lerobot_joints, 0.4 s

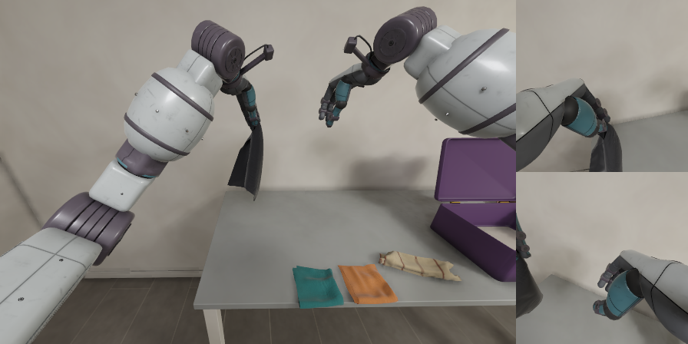R joints 122 47 -57 93 68 -80 44, 853 -223 1308, 20 22 -95, 98 2 21, 31, tips 21 32 153, 30 84 155, 6 84 154. L joints 107 18 -37 95 34 -98 58, 866 14 1299, 30 -31 -91, -95 -18 -25, 0, tips 21 -50 154, 33 -63 155, 6 -62 154. Torso joints 407. Base. Head 0 24. Camera 239 0 1392, 91 0 -41, 0 -100 0
{"right_j1.pos": 121.7, "right_j2.pos": 47.0, "right_j3.pos": -57.2, "right_j4.pos": 93.1, "right_j5.pos": 68.2, "right_j6.pos": -79.8, "right_j7.pos": 43.8, "right_grip.pos": 26, "right_thumb_x.pos": 21.2, "right_thumb_y.pos": 32.3, "right_thumb_z.pos": 153.5, "right_index_x.pos": 29.9, "right_index_y.pos": 83.9, "right_index_z.pos": 154.5, "right_middle_x.pos": 6.0, "right_middle_y.pos": 84.2, "right_middle_z.pos": 154.4, "left_j1.pos": 107.2, "left_j2.pos": 17.6, "left_j3.pos": -37.2, "left_j4.pos": 95.0, "left_j5.pos": 34.0, "left_j6.pos": -97.8, "left_j7.pos": 58.5, "left_grip.pos": 0, "left_thumb_x.pos": 20.5, "left_thumb_y.pos": -49.7, "left_thumb_z.pos": 153.8, "left_index_x.pos": 33.0, "left_index_y.pos": -63.1, "left_index_z.pos": 155.2, "left_middle_x.pos": 6.2, "left_middle_y.pos": -61.6, "left_middle_z.pos": 154.4, "t1.pos": 406.7, "forward.pos": 0.0, "left.pos": 0.0, "turn_left.pos": 0.0, "pan.pos": 0.0, "tilt.pos": 24.1}

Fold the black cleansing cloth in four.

{"right_j1.pos": 121.8, "right_j2.pos": 47.0, "right_j3.pos": -57.2, "right_j4.pos": 93.0, "right_j5.pos": 68.2, "right_j6.pos": -79.9, "right_j7.pos": 43.7, "right_grip.pos": 29, "right_thumb_x.pos": 21.2, "right_thumb_y.pos": 30.1, "right_thumb_z.pos": 153.5, "right_index_x.pos": 29.9, "right_index_y.pos": 85.1, "right_index_z.pos": 154.5, "right_middle_x.pos": 6.0, "right_middle_y.pos": 85.4, "right_middle_z.pos": 154.4, "left_j1.pos": 107.2, "left_j2.pos": 17.6, "left_j3.pos": -37.2, "left_j4.pos": 95.0, "left_j5.pos": 34.1, "left_j6.pos": -97.8, "left_j7.pos": 58.5, "left_grip.pos": 0, "left_thumb_x.pos": 24.2, "left_thumb_y.pos": -78.2, "left_thumb_z.pos": 142.2, "left_index_x.pos": 28.4, "left_index_y.pos": -43.7, "left_index_z.pos": 146.8, "left_middle_x.pos": 6.7, "left_middle_y.pos": -53.5, "left_middle_z.pos": 150.4, "t1.pos": 406.7, "forward.pos": 0.1, "left.pos": 0.0, "turn_left.pos": 0.0, "pan.pos": 0.0, "tilt.pos": 24.1}
